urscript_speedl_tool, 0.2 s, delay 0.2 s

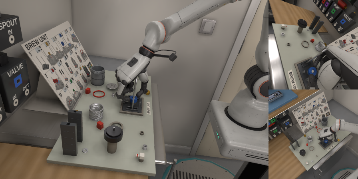R 48 442 668, 14 99 8, -84 16 -52, 18, tips 24 38 155, 25 90 157, 9 64 99, -14 59 88, -31 58 79. Base. Camera 1342, 6 51 86, 99 -12 0

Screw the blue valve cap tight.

speedl(in_tool([0.000, 0.000, 0.000, 0.00, 0.00, 0.00]), a=5)
rq_move(234)
set_thumb([-0.043, 0.027, 0.000])
set_index([0.038, -0.026, 0.001])
set_middle([0.000, 0.000, 0.000])
set_ring([0.000, 0.000, 0.000])
set_little([0.000, 0.000, 0.000])
set_base([0.000, 0.000, 0.00])
